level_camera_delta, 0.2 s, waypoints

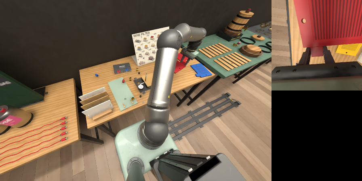R 404 506 619, 0 100 1, -60 -1 80, 33. Base. Camera 675, 0 83 56, 100 0 0

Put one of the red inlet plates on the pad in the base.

R465499480499531501489 B500500500
